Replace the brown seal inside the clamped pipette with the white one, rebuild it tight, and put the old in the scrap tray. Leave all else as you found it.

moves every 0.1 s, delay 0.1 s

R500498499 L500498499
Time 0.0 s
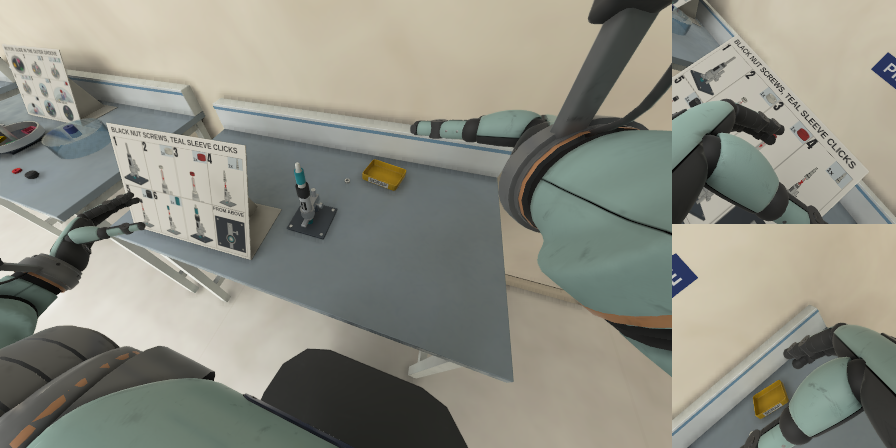C553 R531533305452531582588525541080t513490603i518589604m503590605e602508260 L409571314577509564564492424081t513510603i518411604m503411605e405599204

R500495498e499492496 L500495498e492485492
R500487497501500500500e498476487 L500487498501500500500e479459483
R500479496e497464480 L500480497e473442481
R500477496e497462480 L500477497e473440486
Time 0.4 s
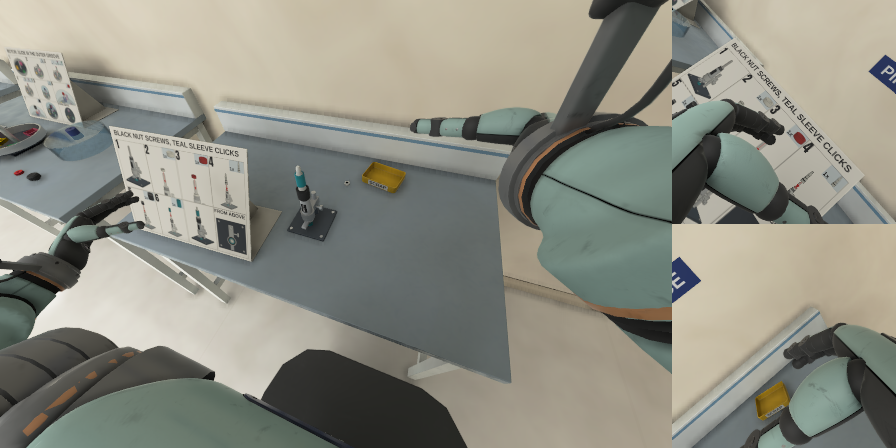C552 R532532306452531582588525541080t513490603i518589604m503590605e602506259 L410571315577509564564492424081t513510603i518411604m503411605e401593201

R501480498e497467484 L500480498e476445492
R502487501499500500500e498475489 L501486500e480453495
Re498485493 L502494501499500500500e486467498
R502500502 Le493485500
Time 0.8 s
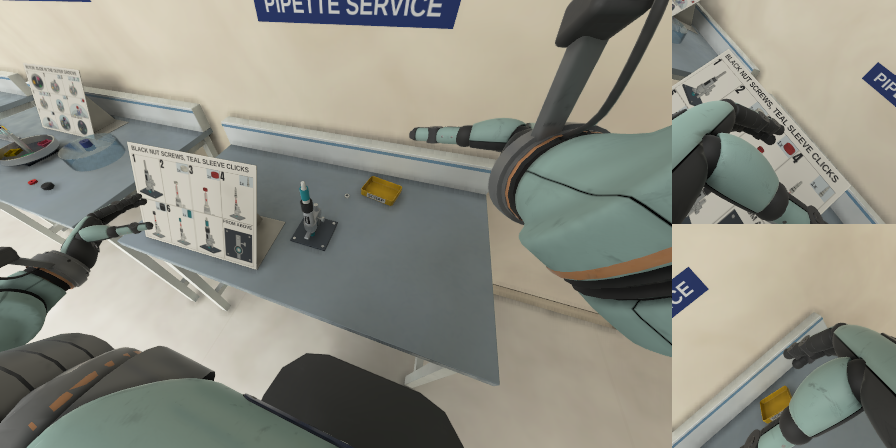C550 R533534310452531582588525541080t513490603i518589604m503590605e603501256 L411573320577509563564492424081t513510603i518411604m503411605e392579202

hold
L501498500
hold
B500501501
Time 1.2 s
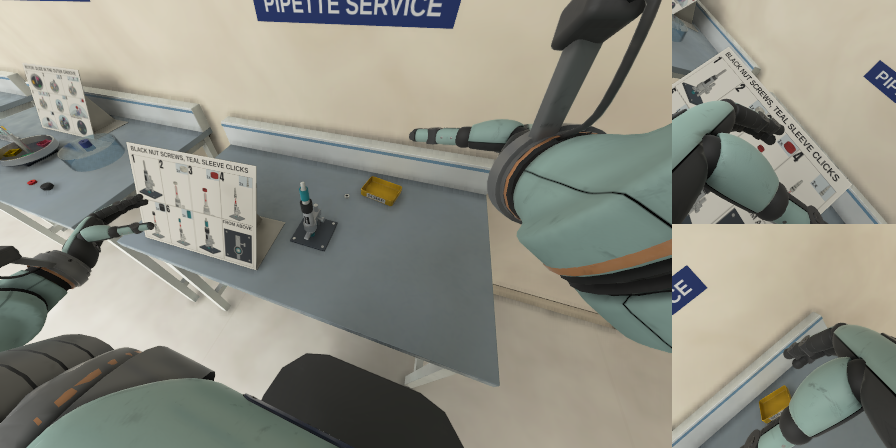C551 R533534310452531582588525541080t513490603i518589604m503590605e602500255 L411573319577509563564491424081t513510603i518411604m503411605e390574201

B503507510
B507517525
B510527541
B513536554
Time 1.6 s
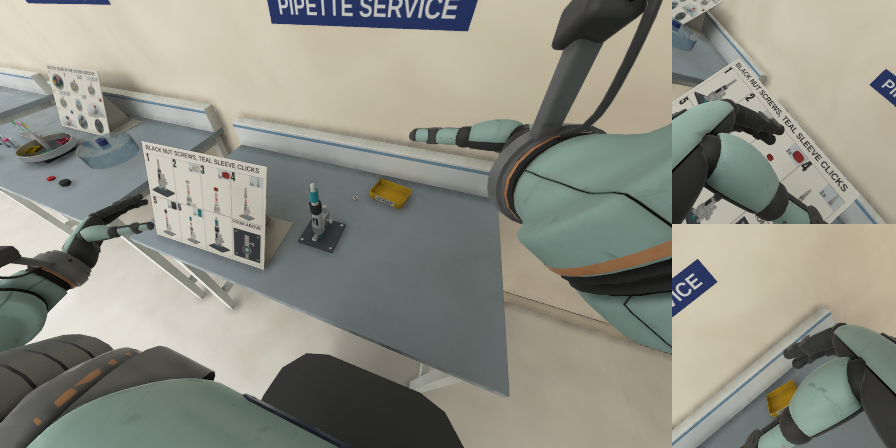C550 R533534310452531582587525541080t513490603i518589604m503590605e602500254 L411572320577509564564492424081t513510603i518411604m503411605e389575203

B516542563
B516545567
B515544565
B514540560
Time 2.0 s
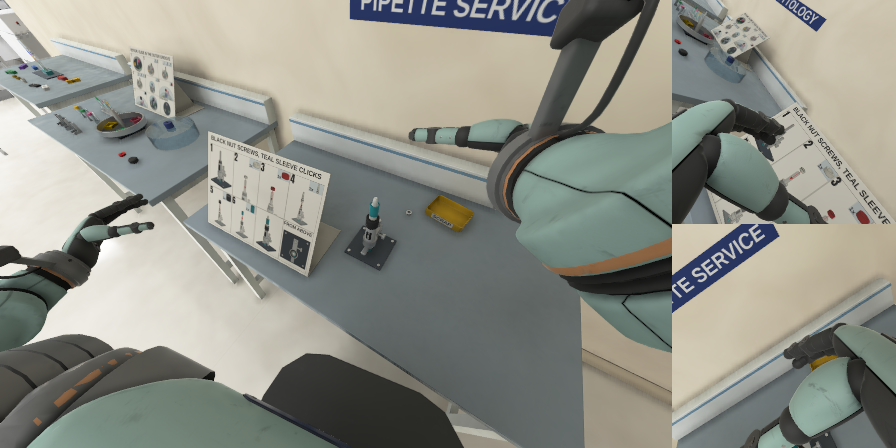C551 R533534310452532582588525541080t513490603i518589604m503590605e602499254 L411573319577510563564491424081t513510603i518411604m503411605e390574200

B512533550
B509524536
B505513519
hold
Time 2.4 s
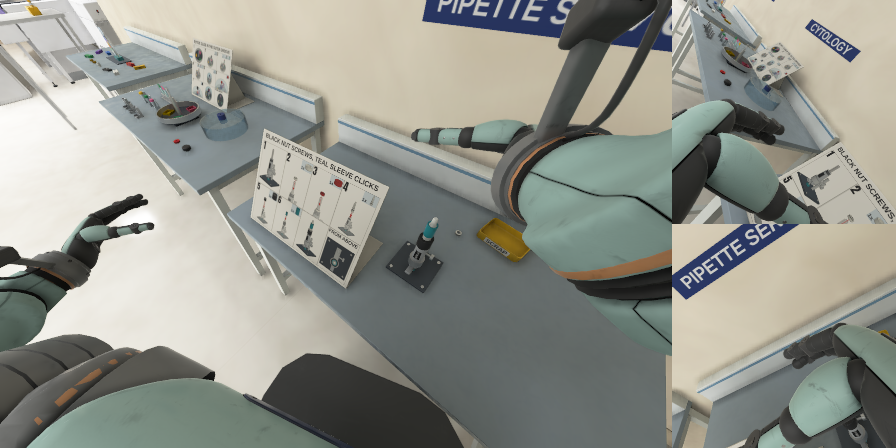C551 R534534309453532582588525541080t513490603i518589604m503590605e604499253 L412573319577509563564491424081t513510603i518411604m503411605e392574199

hold
hold
hold
hold
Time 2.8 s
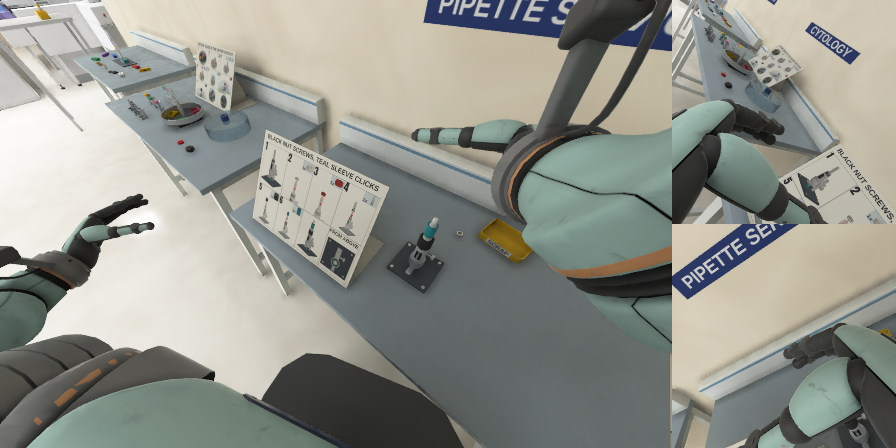C550 R534534310452531582588525541080t513490603i518589604m503590605e602500255 L411573320577509563564492424081t513510603i518411604m503411605e389574201

hold
hold
hold
hold
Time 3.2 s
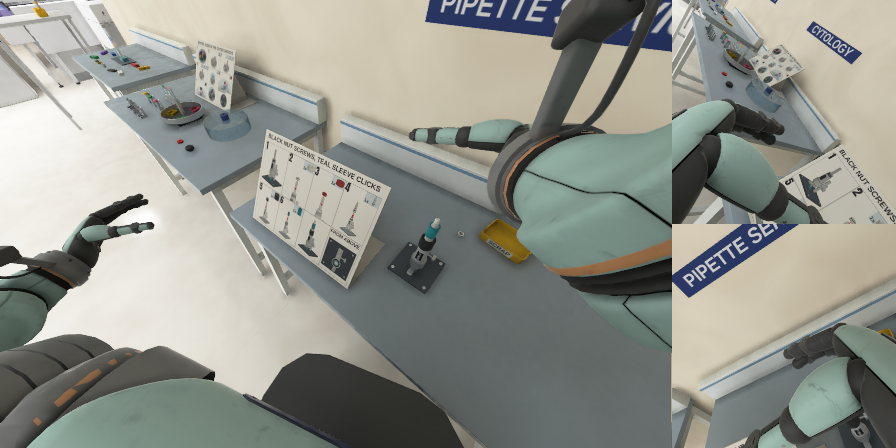C551 R533534310453532582588525541080t513490603i518589604m503590605e603499255 L411573319577509563564491424081t513510603i518411604m503411605e390574201

R502499499500500501500
R501500500500501504500
R501500502499504510500
R502501504499506517500e504509505
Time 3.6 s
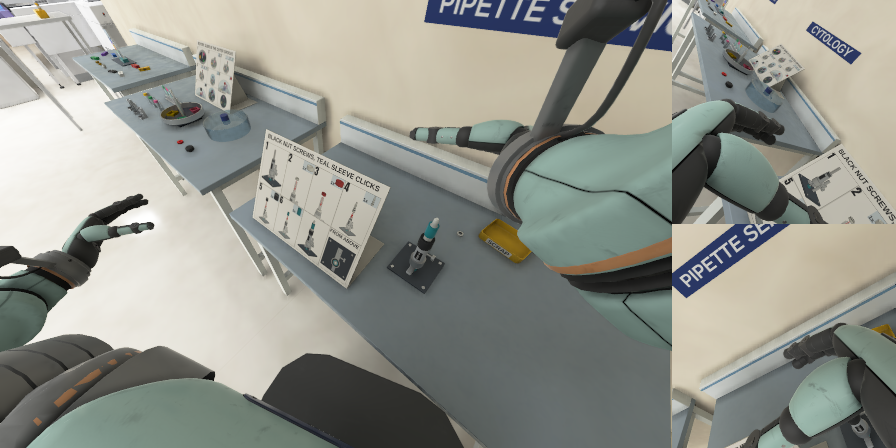C551 R534535310452529583587529540080t513490603i518589604m503590605e603500255 L411573320577509563564491424081t513510603i518411604m503411605e390574201

R504503506499509524500e507514507
R507504507498512531500e509518507
R509506508497516538500e511522508
R512509509496520543500e513524507
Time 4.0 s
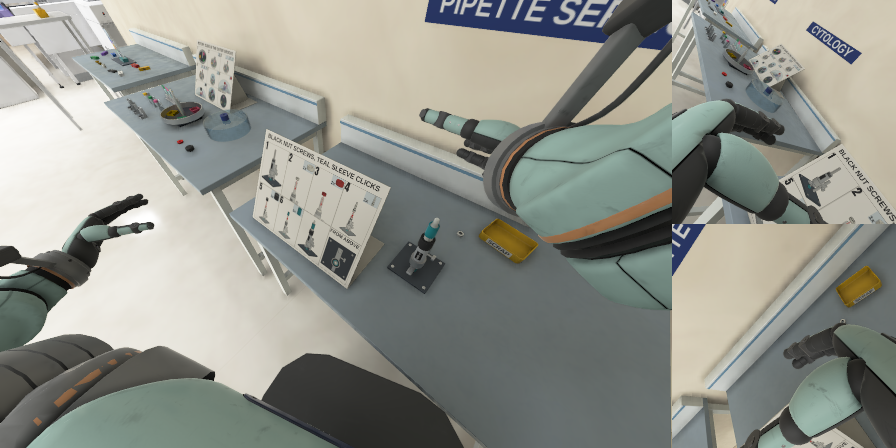C551 R536536313457513590573563526080t513490603i518589604m503590605e605505258 L411573319577509563564491424081t513510603i518411604m503411605e390574201

R514512510494523548500e513528506
R516515510493527552500e513531505
R518519509492531555500e513535504
R519522508490535557500e515537502
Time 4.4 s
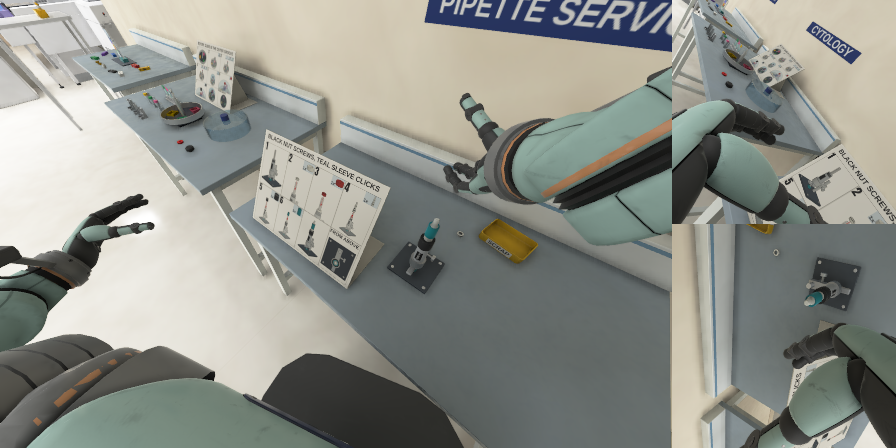C551 R543542319490501600513599500080t513490603i518589604m503590605e611517260 L411573319577509563564491424081t513510603i518411604m503411605e390574201

R520525506488539558500e515538499
R519528504487542559500e513540497
R517530502486544558500e512542495
R516528501484545557500e513541490
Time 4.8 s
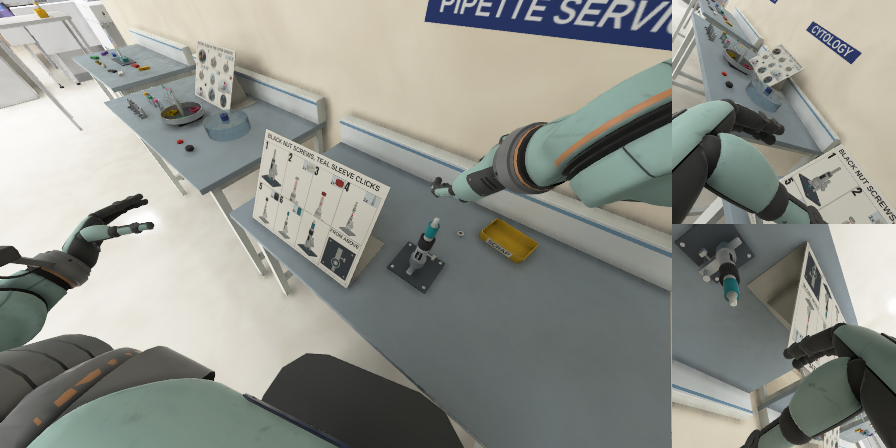C551 R552555321537533587430571503080t513490603i518589604m503590605e617534260 L411573319577509563564491424081t513510603i518411604m503411605e390574201

R514528500483546556500e512540487
R513526499482546553500e510537485
R512523499481545550500e508535484
R512520500481544547500e507532483
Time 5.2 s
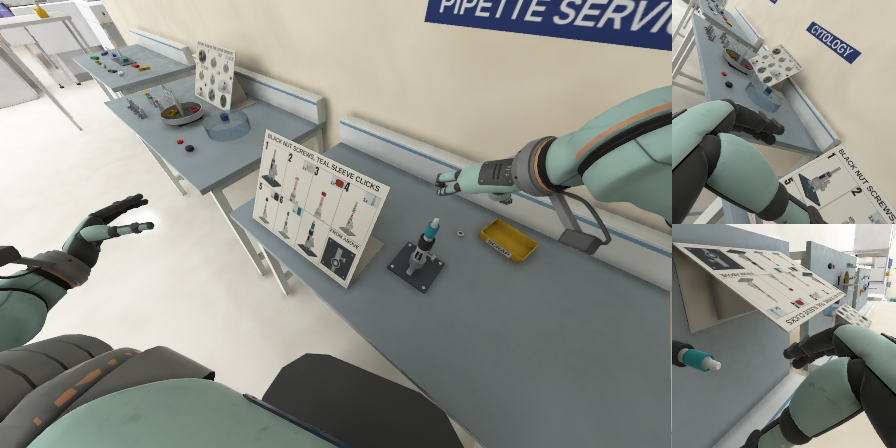C551 R558569320534584542415508552080t513490603i518589604m503590605e621552255 L411573319577509563564491424081t513510603i518411604m503411605e390574201

R512517501482541543500e506530482
R513514502484538539500e504527482
R513512502485535535500e503523482
R512510502486530530500e502519484
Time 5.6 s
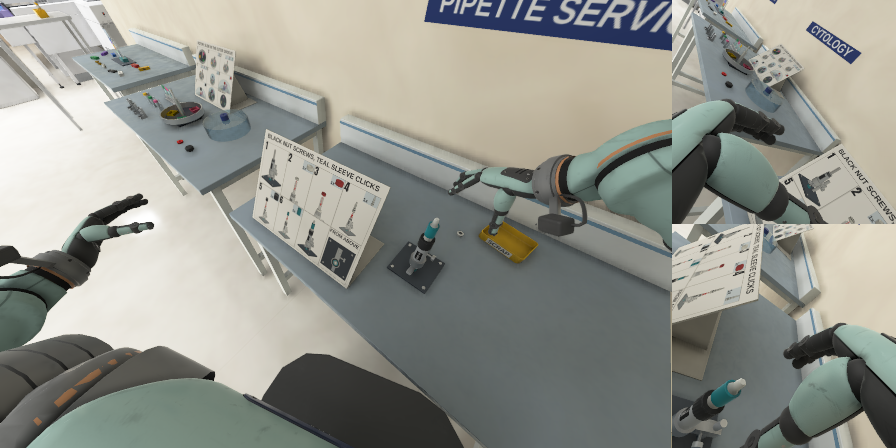C551 R562577320487599509465487593080t513490603i518589604m503590605e624565247 L411573319577509563564491424081t513510603i518411604m503411605e390574201

R511508501488525524500e502515487
R510506501491520519500e501512489
R507504501494515514500e501509492
R504502500496509508500e500505495
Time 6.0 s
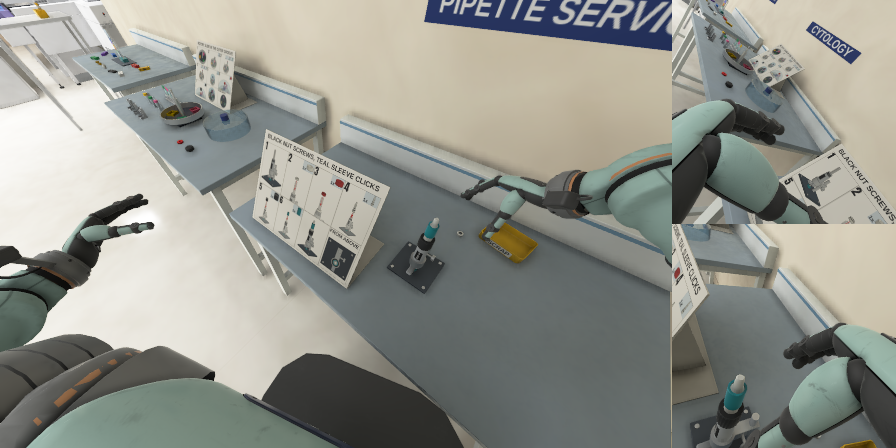C551 R566581321456590503503497600080t513490603i518589604m503590605e625572241 L411573320577509563564491424081t513510603i518411604m503411605e390574201

R502500500
hold
R500499499500500500500
hold
R500498499
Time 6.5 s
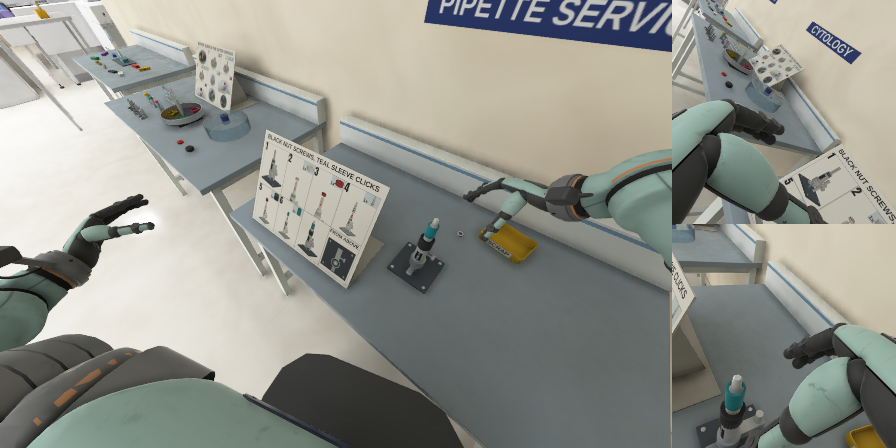C551 R566582321452587504508500600080t513490603i518589604m503590605e625573240 L411573320577509563564491424081t513510603i518411604m503411605e390575201

hold
R500498499
R500497498
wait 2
R500499499500501500500
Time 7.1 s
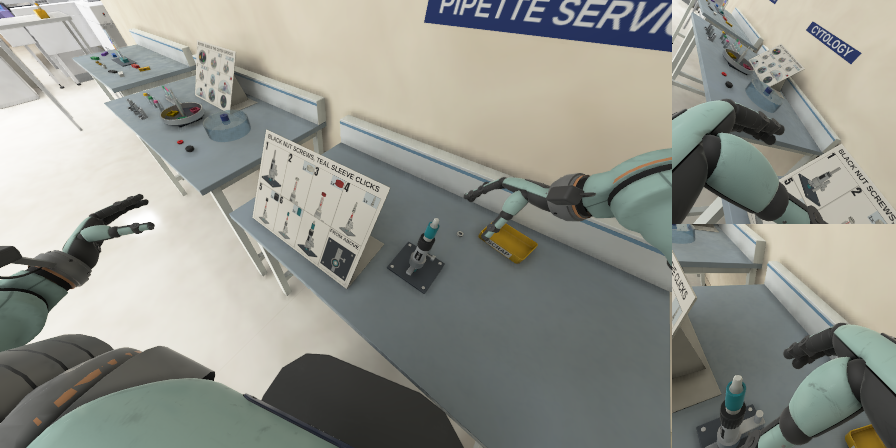C551 R566581321452587504508500600080t513490603i518589604m503590605e625573240 L411573320577509563564491424081t513510603i518411604m503411605e390575201

R498505500500508500500t500506501i500494501m500494500
R495511500500515500500t500511501i500489501m500488500
R494513499501518500500t500511501i500488501m500488500
R494513499501519500500t500511500i500489500m500488500
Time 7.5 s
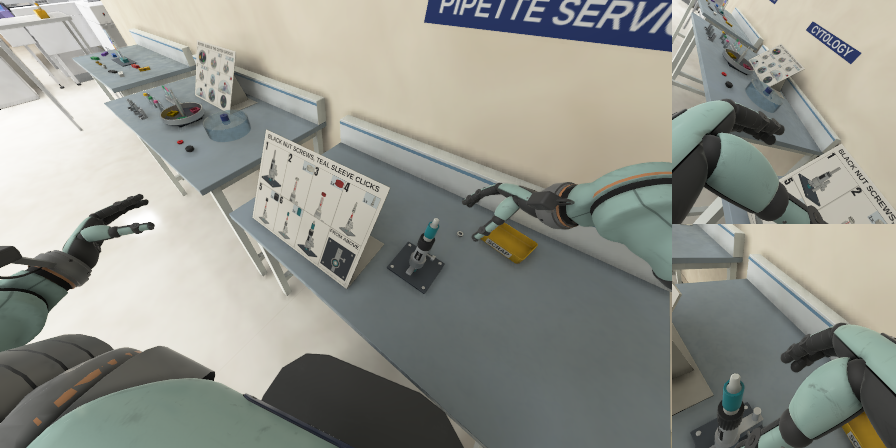C551 R565585321453587511523500597072t513497605i518581606m503582605e625574240 L411573320577509563564491424081t513510603i518411604m503411605e390575201

R494513500500519500500t500510501i500495501m500498500
R495514500500518500500t500501500i500499500m500499500
R495514500500518500500t500503500i500499500m500499500
R494514500500519500500t501516498i500490499m500493499
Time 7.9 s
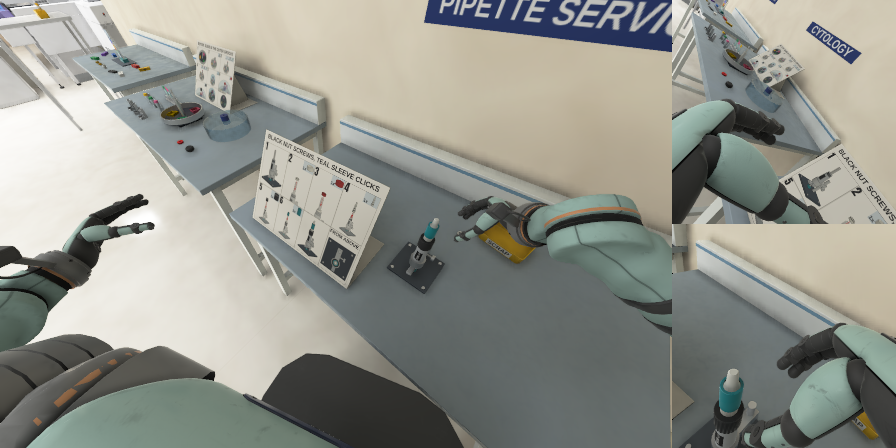C551 R563591322458587524549500587057t513505605i518574606m503576605e622577242 L411573320577509563564491424081t513510603i518411604m503411605e390574201

R494514500500519500500t500500499i500501500m500498500
R494514500500518500500t500505500i500497500m500497500
R494514500500518500500t499492500i500504499m500501500
R494514500500519500500i500501499
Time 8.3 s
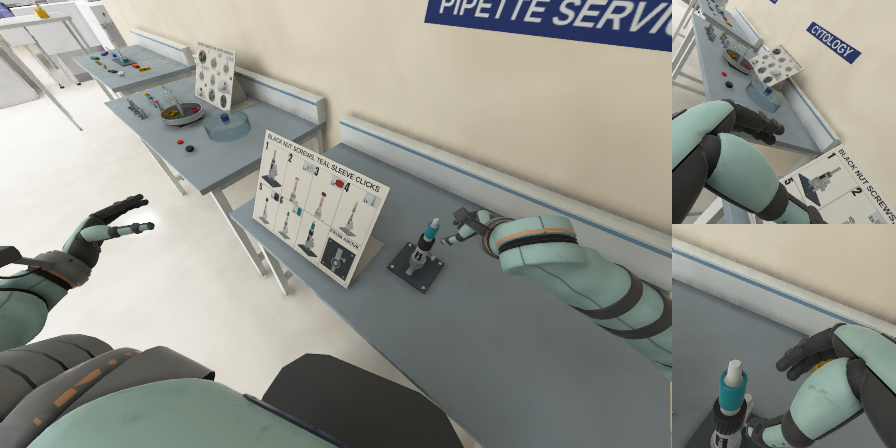C551 R561597322465587534569500572049t513511604i518572606m503573605e617583247 L411573320577509563564491424081t513510603i518411604m503411605e390574201

R494513500500519500500i500502500e474523514
R494513501500518500500t500498500e465535509
R494514501500518499500e455543503
R494513500500518499500e451542498
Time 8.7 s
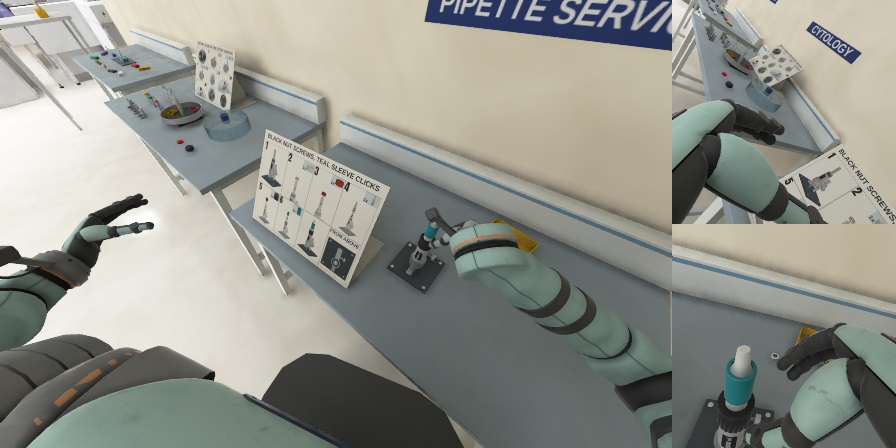C551 R559603323475587542586500550054t512506604i518573605m503573605e605593253 L411573319577509563564491424081t513510603i518411604m503411605e390574201

R496508499500511500500e467526497
R500502499500504500500
hold
hold
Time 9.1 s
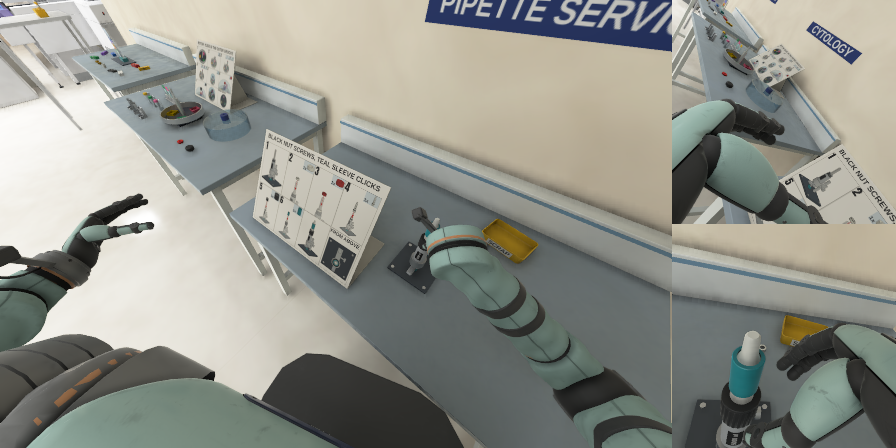C551 R557607324483587545594500535054t512506604i518573606m503573605e592605252 L411573319577509563564491424081t513510603i518411604m503411605e390574201

R501499499
R500499499
R500499499
R501500499
hold
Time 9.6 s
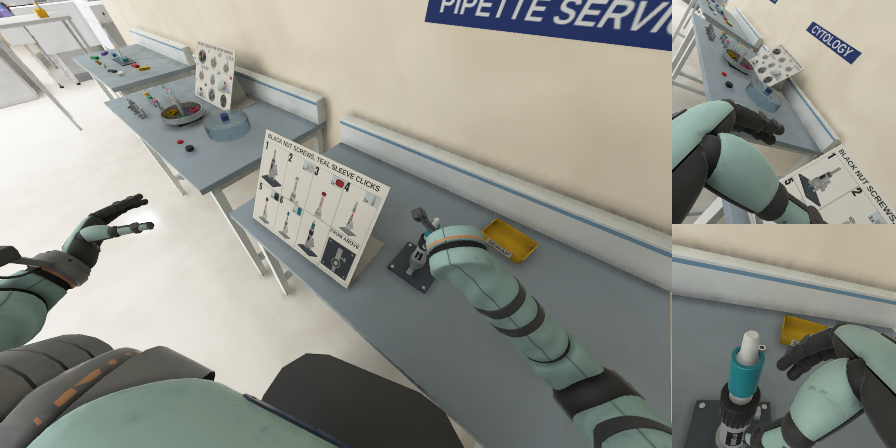C551 R557608324483587546594500535054t512506604i518573606m503573605e592605252 L411573319577509563564491424081t513510603i518411604m503411605e390574201

hold
hold
R498504506e498499502
R496509513e494500504
R495511514e493501504
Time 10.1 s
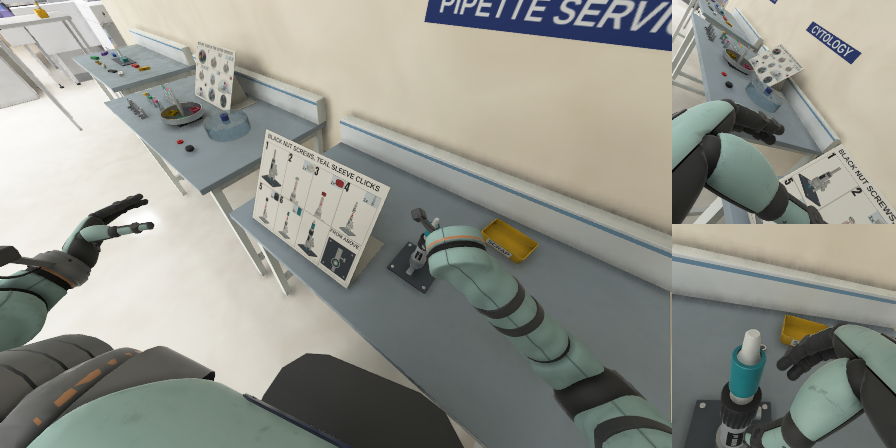C551 R557609325483587546594500535054t512506604i518573606m503573605e592604252 L411573320577509563564491424081t513510603i518411604m503411605e390574201

R495512512e493503503
R498511507e495503500
R500510502e498504497
R501505500e499502497
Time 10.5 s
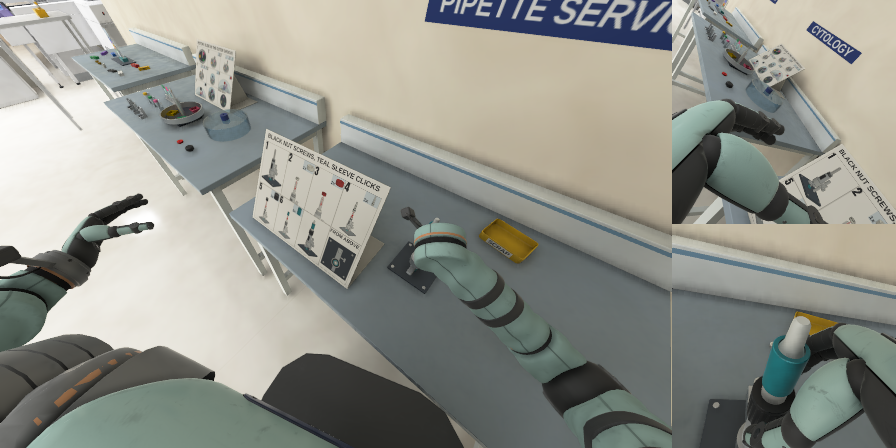C551 R555614330483588545594500535054t512506604i518573606m503573605e589605253 L411573319577509563564491424081t513510603i518411604m503411605e390574201

R501501499e500501499
hold
Rt500503500i500498500m500497500
Rt500505500i500496500m500495500
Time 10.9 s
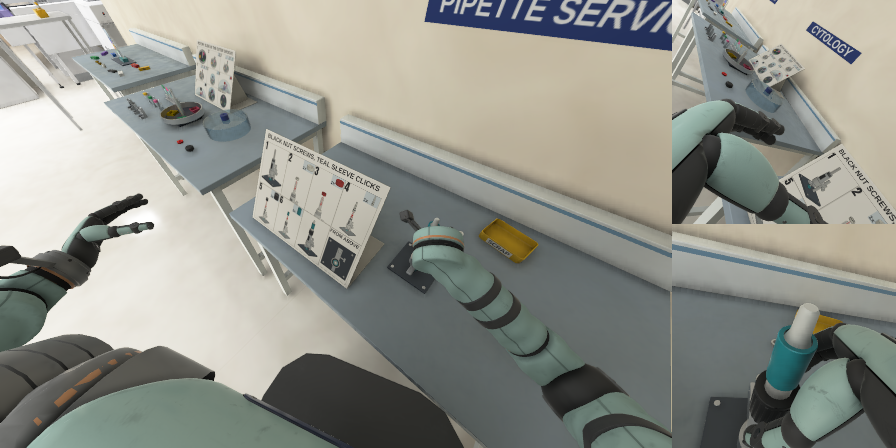C551 R555616330483587545594500535054t512506604i518573606m503573605e589606253 L411573319577509563564491424081t513510603i518411604m503411605e390574201

Rt500505500
Rt500505500i500496500m500495500
Rt500504500i500496500m500495500
Rt500504500i500495500m500495500
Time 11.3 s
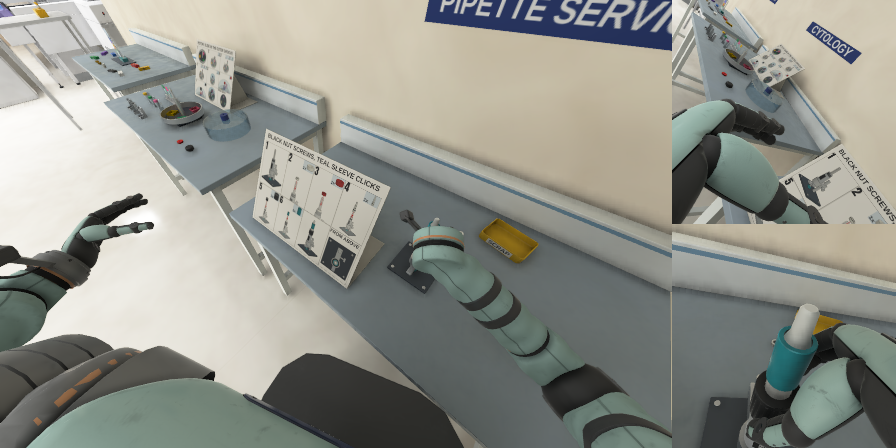C551 R555616330483587546594500535044t513511604i518568606m504567605e589606253 L411573319577509563564491424081t513510603i518411604m503411605e390574201

Rt500504500i500495500m500495500
Rt500504500i500495500m500496500
Rt500504500i500494500m500496500
Rt500499500i500494500m500496500
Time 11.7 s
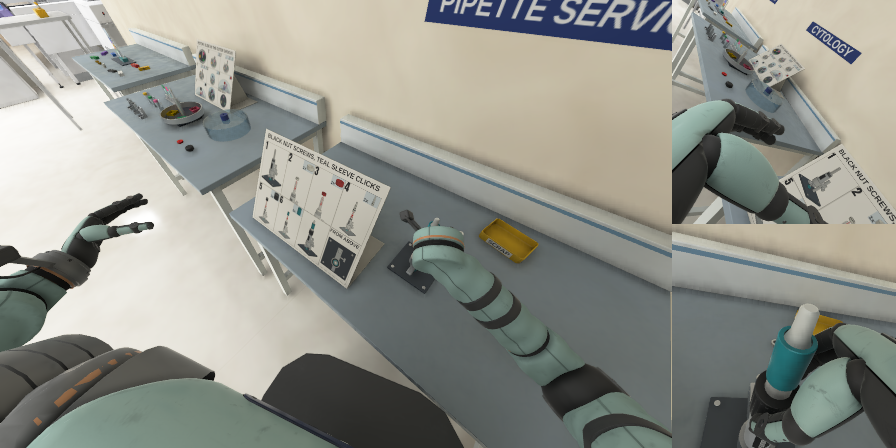C551 R555616330483587546594500535035t513515604i518563606m504562605e589606253 L411573319577509563564491424081t513510603i518411604m503411605e390574201

Ri500494500m500496500
Ri500494500m500496500
Rt501513498i500492498m500497499
Rt502527493i499484494m500494497
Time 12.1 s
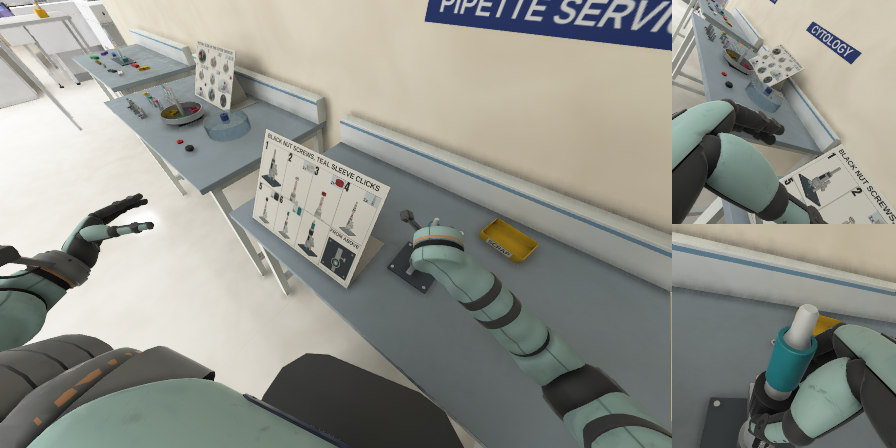C551 R555616330483587546594500535031t513514605i518558606m504558605e589606253 L411573319577509563564491424081t513510603i518411604m503411605e390574201

Rt503536487i499478491m500490496
Rt502531489i499480492m500491496
Rt502528491i500481493m500491497
Rt501524493i500483494m501492498
hold
Rt501528491i498481493m501491497
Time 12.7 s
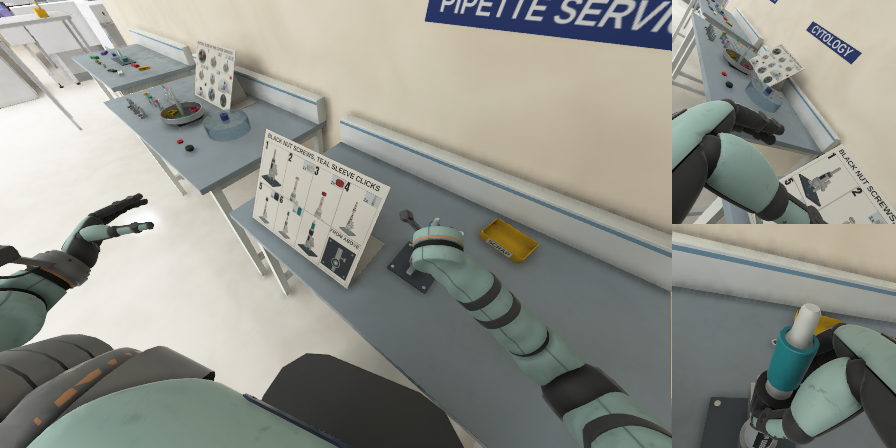C551 R555616330483587545594500535027t513517604i519557605m503558605e589606253 L411573319577509563564491424081t513510603i518411604m503411605e390574201

Rt502531489i498479492m500490497
Rt502534487i498477491m500489496
R501497498
Rt501527491i500481493m501491497
hold
Rt502531489i501479492m501490497
Rt502534487i499477491m500489496
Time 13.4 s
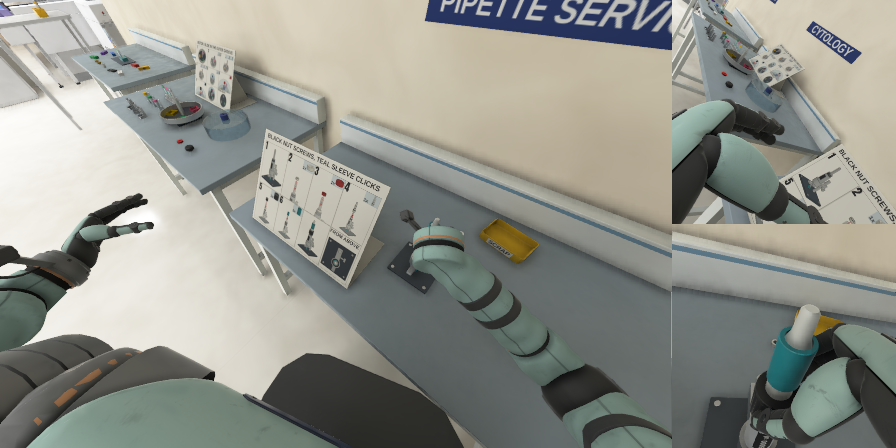C551 R555616330483588545594500535027t513517604i518557605m504558605e589606252 L411573319577509563564491424081t513510603i518411604m503411605e390574201

R500497499500498500500
R501497499500496500500e505498498
R501498498500492500500e508499495
R501498498500488500500
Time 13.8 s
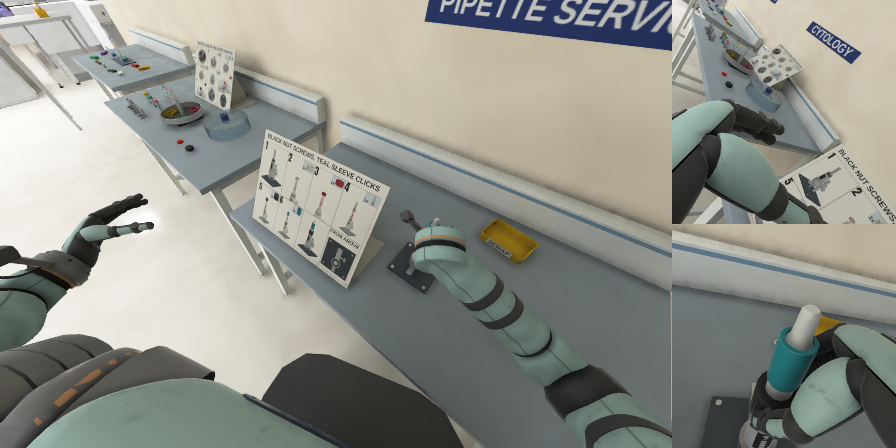C551 R555616330482588544592500538027t513518605i518557605m503557605e589606252 L411573319577509563564491424081t513510603i518411604m503411605e390574201

R501497499500486500500
R501497499501486501500
R501497499501486501500
R501497499500485500500
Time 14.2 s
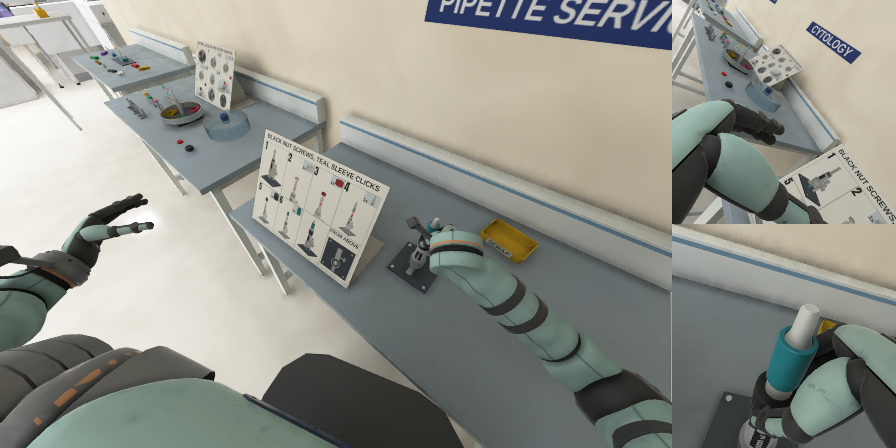C551 R555616330473587540583500556027t515518605i518557605m503557604e597602250 L411573319577509563564491424081t513510603i518411604m503411605e390574201

R502497499500480500500
R502498500500473500500
R502498500499463500500t500534486
R501499500499452501500
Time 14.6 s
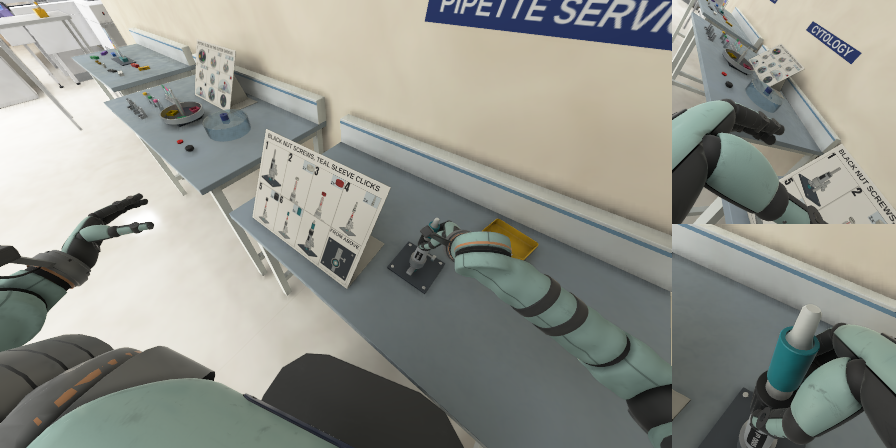C551 R555616331461588528559500581026t513518604i518557605m503558605e608595247 L411573319577509563564491424081t513510603i518411604m503411605e390574201

R501499501499446501500
R502499502500446501500
R503499503500447501500t503531487m501486495
R502498503500446501500
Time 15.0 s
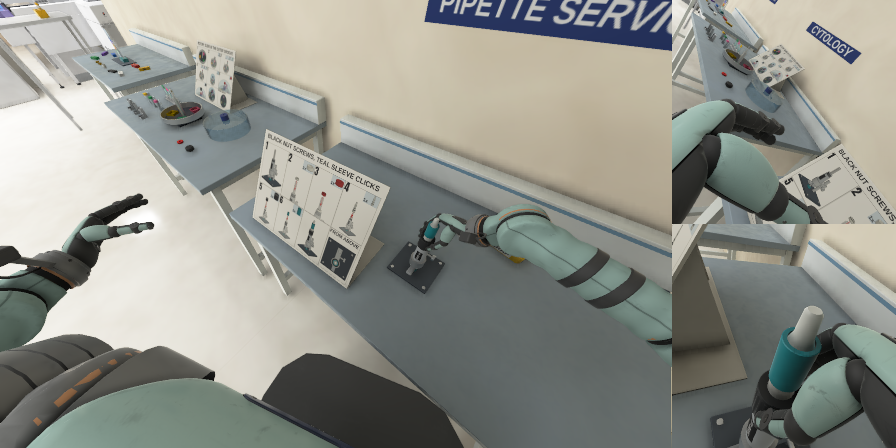C551 R554616330453588491484502599026t511519604i518557605m503559605e618580248 L411573319577509563564491424081t513510603i518411604m503411605e390574201

R500498503501444501500
R499498503501443501500
R499498502500448501500
R499497501500458501500
